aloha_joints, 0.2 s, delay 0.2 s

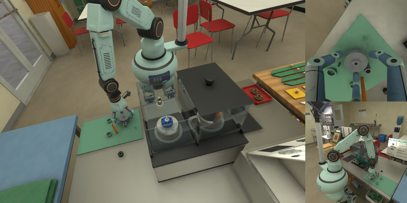R joints 42 41 121 24 14 -77, 272 -280 762, 0 0 -100, 98 21 0, 73, tips 0 -44 147, 38 22 147, -38 22 147. Torso joints 269. Base. Camera 868 -132 1418, -71 5 -70, 21 97 -15
[0.733, 0.709, 2.110, 0.420, 0.236, -1.348, 0.51, 0.000, -0.044, 0.147, 0.038, 0.022, 0.147, -0.038, 0.022, 0.147, 0.269, 0.000, 0.000, 0.000]

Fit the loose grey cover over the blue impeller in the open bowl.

[0.734, 0.713, 2.109, 0.428, 0.232, -1.357, 0.46, 0.000, -0.039, 0.147, 0.034, 0.020, 0.147, -0.033, 0.019, 0.147, 0.269, 0.000, 0.000, 0.000]
